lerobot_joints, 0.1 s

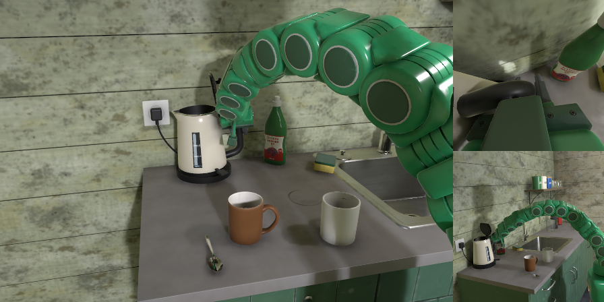R joints 9 14 -9 18 -39 11 66, 906 -116 136, 62 -46 -63, -53 -84 9, 27. Camera 0 446 466, 81 -46 -35, -50 -87 -2
{"j1.pos": 9.0, "j2.pos": 14.2, "j3.pos": -9.4, "j4.pos": 17.7, "j5.pos": -38.8, "j6.pos": 11.0, "j7.pos": 65.6, "grip.pos": 29}

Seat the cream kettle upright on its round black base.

{"j1.pos": 10.5, "j2.pos": 14.3, "j3.pos": -11.3, "j4.pos": 17.5, "j5.pos": -39.7, "j6.pos": 11.4, "j7.pos": 67.8, "grip.pos": 50}
